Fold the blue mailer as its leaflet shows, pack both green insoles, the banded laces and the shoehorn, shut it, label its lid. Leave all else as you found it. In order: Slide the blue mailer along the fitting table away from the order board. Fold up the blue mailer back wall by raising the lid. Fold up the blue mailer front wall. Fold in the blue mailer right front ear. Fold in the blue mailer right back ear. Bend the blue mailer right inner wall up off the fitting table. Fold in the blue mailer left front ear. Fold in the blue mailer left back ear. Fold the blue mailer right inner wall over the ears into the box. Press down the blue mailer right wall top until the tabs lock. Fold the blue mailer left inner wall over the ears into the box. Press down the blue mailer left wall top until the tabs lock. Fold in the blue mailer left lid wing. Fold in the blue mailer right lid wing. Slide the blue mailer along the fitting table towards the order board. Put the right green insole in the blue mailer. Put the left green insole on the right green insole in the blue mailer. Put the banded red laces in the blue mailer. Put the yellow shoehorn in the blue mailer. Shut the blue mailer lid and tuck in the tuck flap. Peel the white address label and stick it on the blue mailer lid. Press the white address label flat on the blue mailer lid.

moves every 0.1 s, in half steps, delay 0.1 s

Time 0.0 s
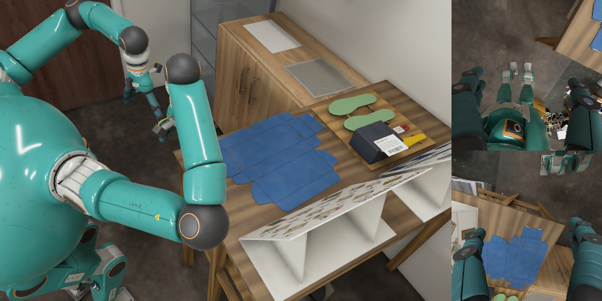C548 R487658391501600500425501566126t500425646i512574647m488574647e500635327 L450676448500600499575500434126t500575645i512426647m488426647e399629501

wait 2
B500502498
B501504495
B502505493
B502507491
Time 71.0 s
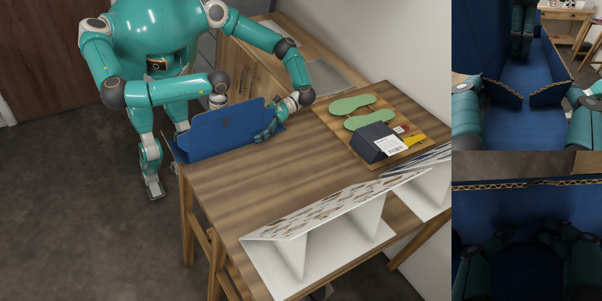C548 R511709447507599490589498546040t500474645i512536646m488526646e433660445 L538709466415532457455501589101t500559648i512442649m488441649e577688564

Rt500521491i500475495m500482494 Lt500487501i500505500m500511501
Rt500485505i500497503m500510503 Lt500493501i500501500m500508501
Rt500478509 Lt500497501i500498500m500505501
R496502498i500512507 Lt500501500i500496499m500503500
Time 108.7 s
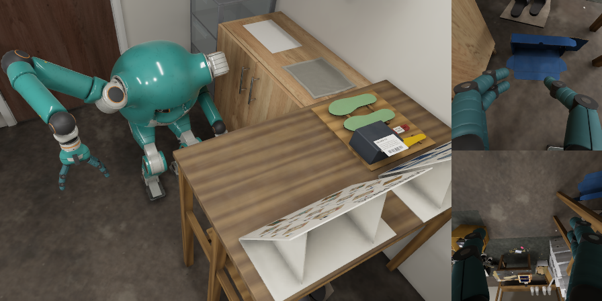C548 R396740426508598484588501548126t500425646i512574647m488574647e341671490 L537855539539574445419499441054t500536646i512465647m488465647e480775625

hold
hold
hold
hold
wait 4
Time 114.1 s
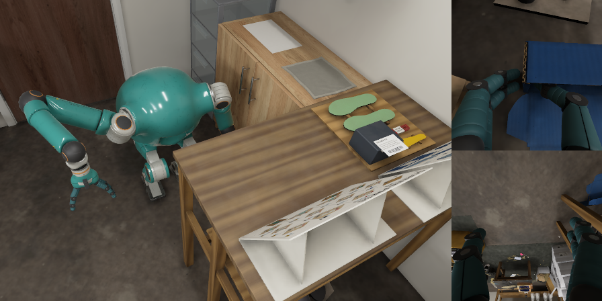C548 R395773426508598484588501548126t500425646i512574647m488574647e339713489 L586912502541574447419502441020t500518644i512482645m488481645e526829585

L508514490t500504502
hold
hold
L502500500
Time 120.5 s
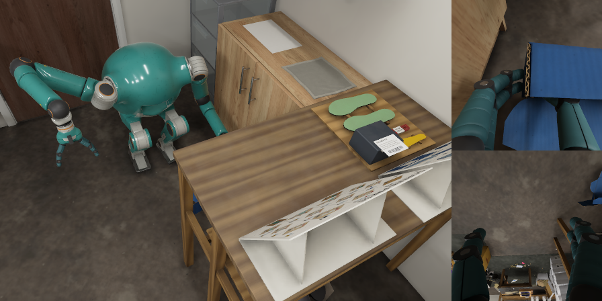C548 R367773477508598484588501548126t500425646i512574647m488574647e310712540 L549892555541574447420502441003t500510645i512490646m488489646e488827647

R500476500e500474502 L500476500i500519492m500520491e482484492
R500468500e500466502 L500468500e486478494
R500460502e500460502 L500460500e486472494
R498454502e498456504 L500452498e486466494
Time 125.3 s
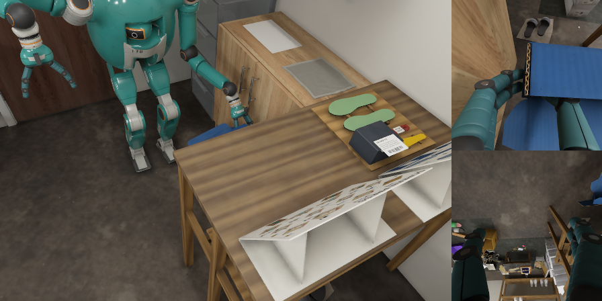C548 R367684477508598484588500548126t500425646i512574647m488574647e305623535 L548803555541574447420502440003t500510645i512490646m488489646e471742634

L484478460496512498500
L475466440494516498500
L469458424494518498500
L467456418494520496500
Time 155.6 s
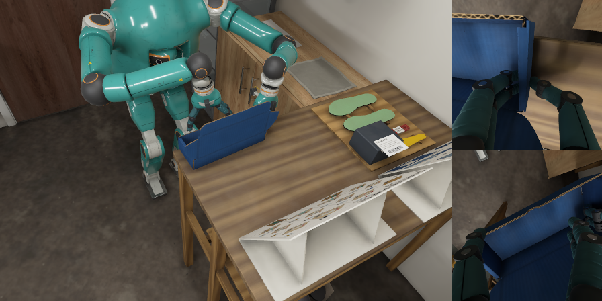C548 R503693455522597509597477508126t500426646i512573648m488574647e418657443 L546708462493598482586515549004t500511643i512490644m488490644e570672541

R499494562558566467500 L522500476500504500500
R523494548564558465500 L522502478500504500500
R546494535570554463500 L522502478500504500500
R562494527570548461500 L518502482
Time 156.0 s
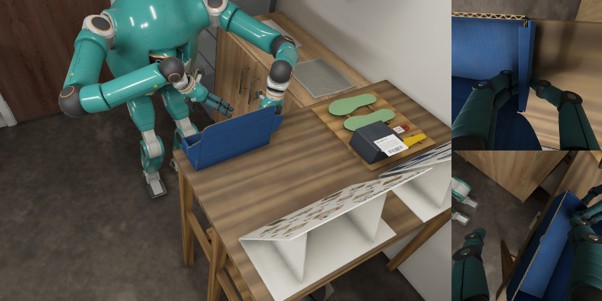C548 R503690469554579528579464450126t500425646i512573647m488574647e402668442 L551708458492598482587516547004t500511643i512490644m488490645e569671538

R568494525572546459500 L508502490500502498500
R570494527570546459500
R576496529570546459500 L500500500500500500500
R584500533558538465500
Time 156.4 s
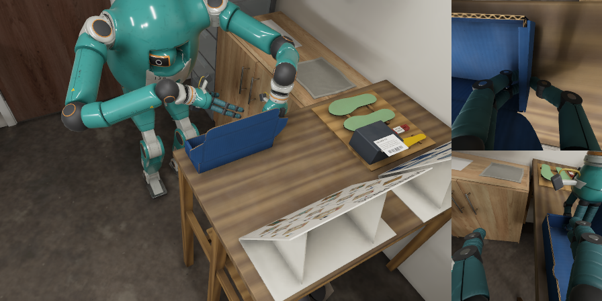C548 R517688475584541536546483413126t500425646i512573647m488574647e398688447 L553708455492598483588515545004t500511643i512490644m488490644e568671536

R590510537534522480500
R584520531514510492500
R560530517
R532534506
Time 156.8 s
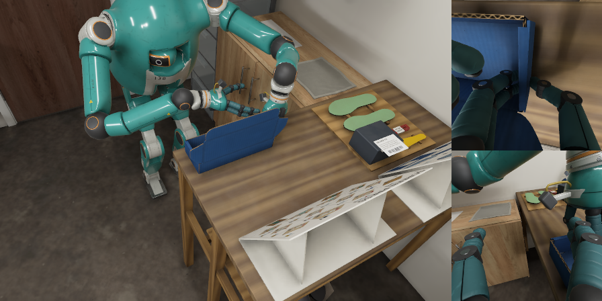C548 R536689481595517528528503404126t500425646i512573647m488574647e411704456 L553708455492598483588515545004t500511643i512490644m488490644e568671536

R510530502
R502528500
R498530500
R498536500
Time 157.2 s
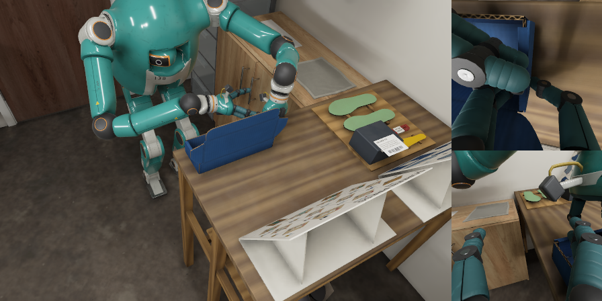C548 R540694482595516527527502404126t500425646i512573647m488574647e413707458 L553708455492598483588515545004t500511643i512490644m488490645e568671536

R498542498 L500500500
R498544498
hold
hold
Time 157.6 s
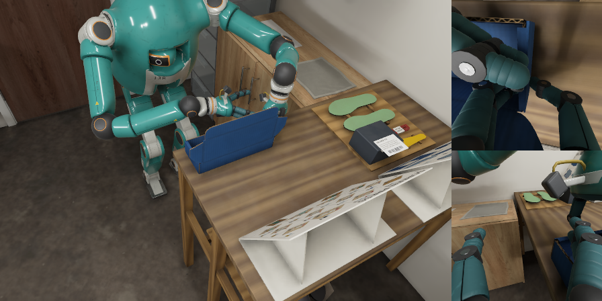C548 R540695482596513527527497404126t500425646i512573647m488574647e412708459 L553708455492598482588515545004t500510643i512490645m488490645e568671536

Rm500499500
R500538496514500512500
hold
hold
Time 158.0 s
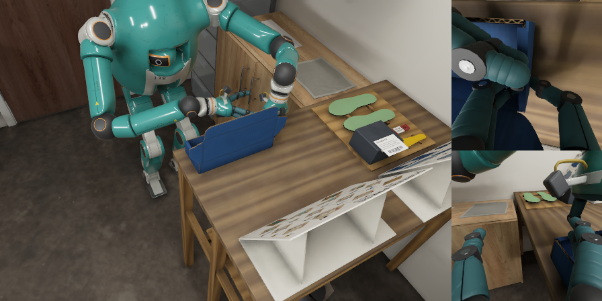C548 R540696482596513526527495404126t500425645i512573647m488575646e412708459 L553708455492598482588515545004t500510643i512490645m488490645e568671536

hold
Lt500483491i500512494m500514494
Lt500487494i500509496m500510496
Lt500491496i500506497m500508497
Rm500499501 Lt500493498i500505498m500506498
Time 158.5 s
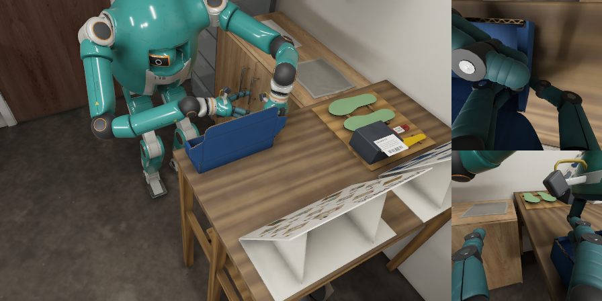C548 R540696482596513526527495404126t500425645i512573647m488574646e412708459 L553708455492598482588515545004t500510643i512489645m488489645e568671536

Lt500495498i500504498m500505498
Lt500496499i500503499
Rm500498501 Li500502499m500504499
Lt500497499
hold
Lt500499500i500501500m500501500
Lt500501500i500499500m500499500
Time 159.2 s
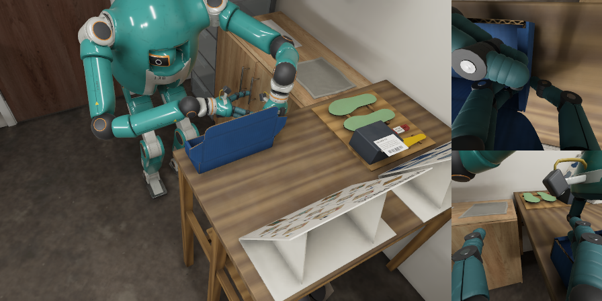C548 R540696482596513526527495404126t500425645i512573647m488574647e412708459 L553708455492598482588515545006t500511644i512488645m488488646e568671536

Rm500498500 Lt500502500i500498500m500498500
Lt500503500i500496500m500497500
Lt500504500i500495500m500495500
Rm500498501 Lt500506501i500495501m500494500
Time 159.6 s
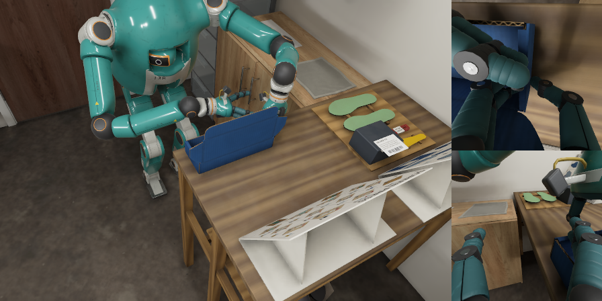C548 R540696482596513526527495404126t500425645i512573647m488574646e412708459 L553708456492598482588515545010t500514644i512487645m488487646e568671536

Lt500506501i500495501m500494500
hold
Lt500503501
hold
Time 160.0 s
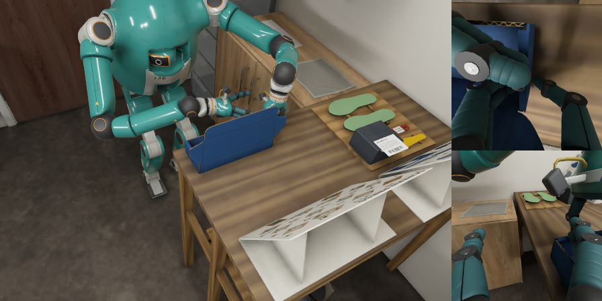C548 R540696482596513526527495404126t500425645i512573647m488575646e412708459 L552708456492598482588515545023t500520645i512481646m488480646e568671536

hold
Rm500497502
Li500499500
L504504496
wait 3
L502486498502500498500
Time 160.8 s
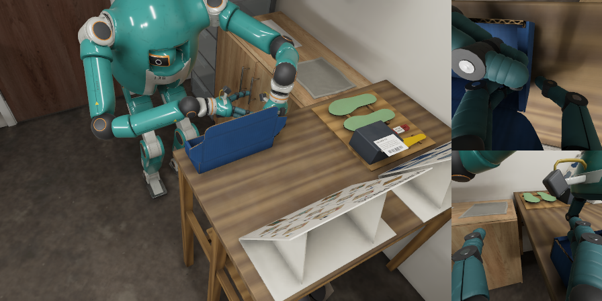C548 R540696482596513526527495404126t500425645i512573647m488574647e412708459 L553708455492598482588515545025t500521646i512479646m488480646e568671536

L502470498504500498500
Rm500497500 L504454500504500502500
L506448504502500508500
L508452504498500510500
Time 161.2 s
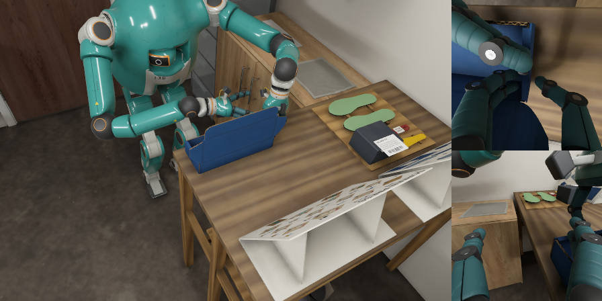C548 R540696482596513526527495404126t500425645i512573647m488574647e412708459 L553702456492598484588514545025t500521646i512479646m488480646e567667535

L506466502498500510500
L504480500498500506500
hold
Rm500497502
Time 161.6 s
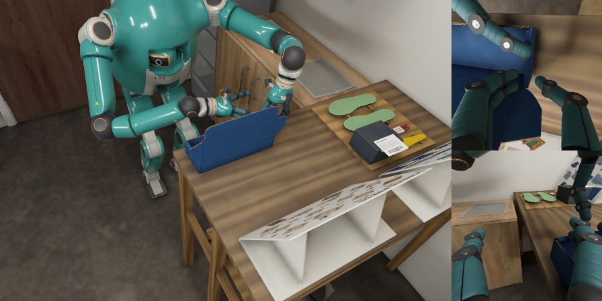C548 R540696482596513526527495404126t500425645i512573647m488574646e412708459 L554694457486598483587520545025t500521646i512479646m488480646e568664535

hold
R500532498 L506502500500500502500t500504500i500496500m500496500
R500514496 L518494506500502510500t500513500i500487500m500487500
R496492494 L534482514500502520500t500521500i500480500m500479500
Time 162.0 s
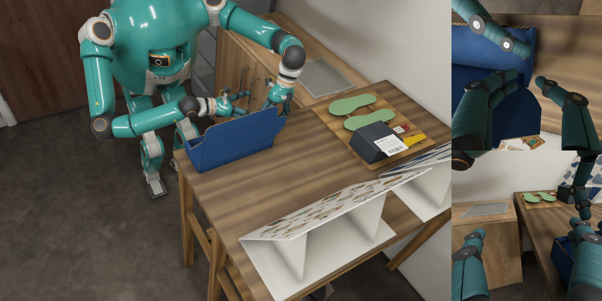C548 R540695482596513526527496404126t500425645i512573647m488574647e412708459 L554693457485597483587521545028t500523646i512478646m488478646e568664535

R474468488512502510500 L542466519496500530500t500526500i500474500m500474500
R450448483506500506500 L538454520490500540500t500527500i500472500m500472500e516488526
R428452471492494508500m500501500 L516448510483498546500t500525500i500475500m500472500
R418470461476484516500m500502499 L494448494475496550500t500525500i500474500m500474500
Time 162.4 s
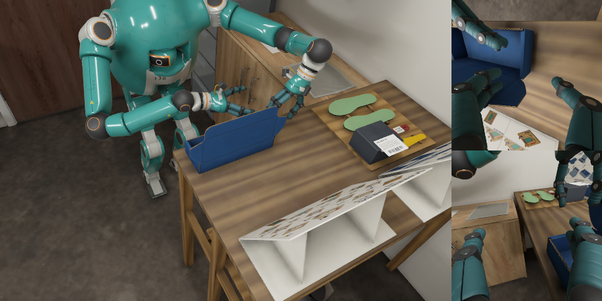C548 R532688479595517527527500404126t500425645i512573647m488572648e409705456 L561685460462590478579544543087t500553646i512449647m488449647e571662539

R429492457456472529500 L492456480473494550500
R447500459438460535500 L502458470473492548500t500509500i500489499m500490499
R456506461430456539500 L521468458477492542500t500506499
R458508461430456539500 L539480450480494532500t500502499
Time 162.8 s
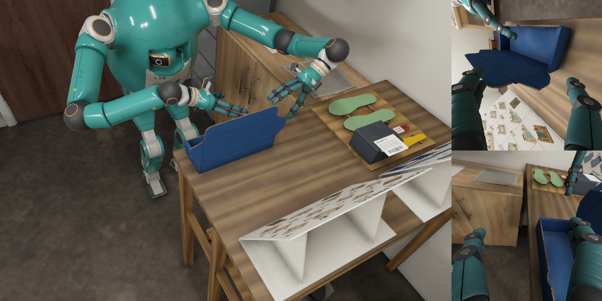C548 R518687471581548534550475417126t500425645i512573647m488574647e400685446 L560674455435564460555576534126t500573646i512427647m488427647e572666542

R457508459430456541500 L539488452484494524500i500499500
R463508454430454541500 L532494462488494518500
R483506446438446539500 L518498480
R505504436446438541500 L506500494498498502500
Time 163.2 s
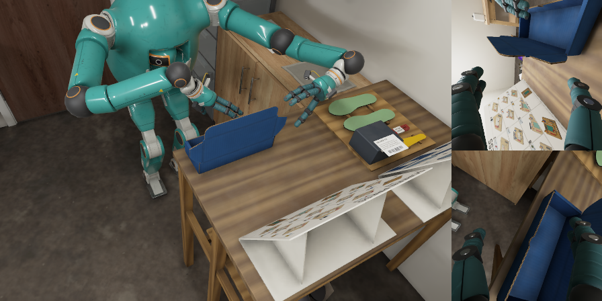C548 R510690461552583522581461457126t500425645i512573647m488574647e407666442 L567671446427547451539588527126t500575645i512426646m488426647e566661532

R517502428450434541500
R519506428450434541500
R517518434454440539500e590450533
R515530444460454534500
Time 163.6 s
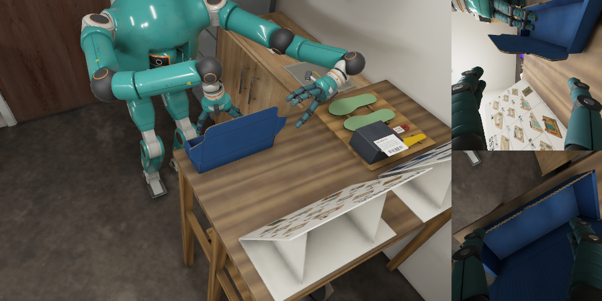C548 R512692446516599505598483513126t500425645i512573647m488574647e427653446 L568671446427547450539588527126t500575645i512426646m488426647e565660532

R508552470476488522500
R502568496490522508500
R496568506496534500500
R496554506498530498500
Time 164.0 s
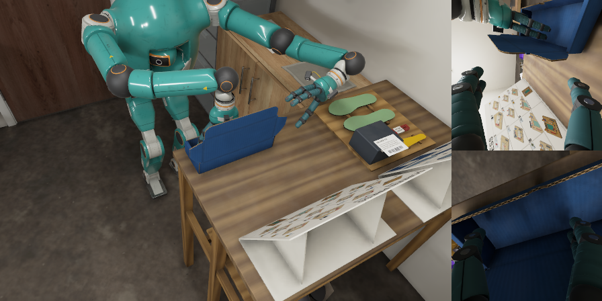C548 R513703441502600491599499516126t500425645i512573647m488574647e437652450 L568671446427547451539588527126t500575645i512426646m488426647e565660532

R498542504500518500500
R500534504
R500520502
hold
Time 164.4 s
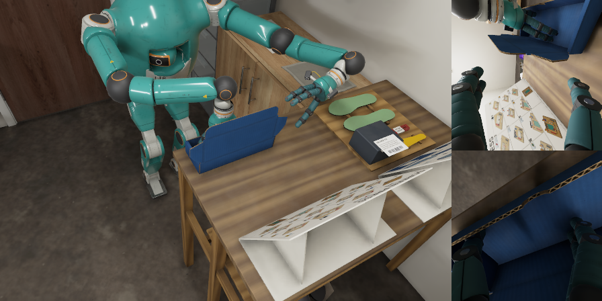C548 R513710441502600491600498505126t500425645i512575647m488574647e437657449 L568671446427547450539588527126t500575645i512426646m488426647e565660532

hold
Ri500499500
hold
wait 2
L500498500
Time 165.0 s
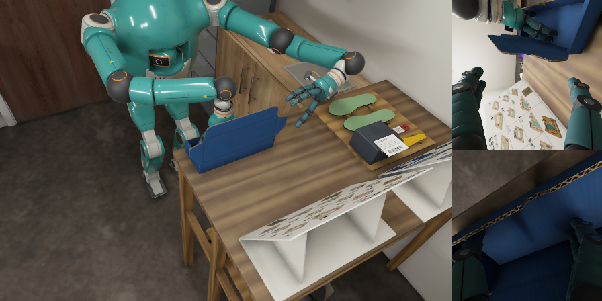C548 R513710441502600491600498505126t500424645i512575646m488574647e437657449 L568671446427547450539588527126t500575645i512426646m488426647e565660532

Rt500501501
Ri500498501
hold
hold
R498516500 L480502488
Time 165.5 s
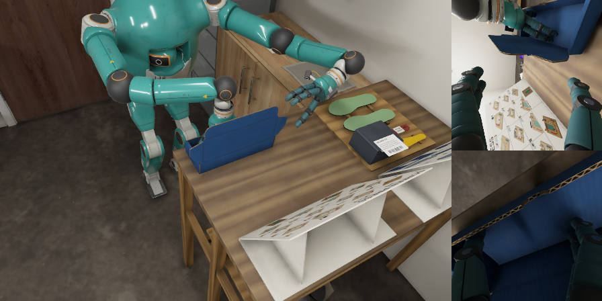C548 R513710441502600491600498505126t500425646i512575646m488574647e437657449 L568671446427547450539588527126t500575645i512426646m488426647e565660532

R498518500t500501500 L458502481
Ri500498502 L452502489
Rt500502500 L458500505
L470500520
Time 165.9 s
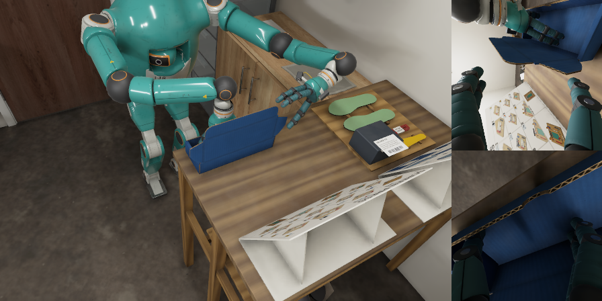C548 R513710441502600491600498505126t500425645i512575646m488574647e437657449 L559671444427548450539588527126t500575645i512426646m488426647e566665533

Ri500497501 L480500528e522526538
L480500530
L472500526
Ri500497501 L462500518
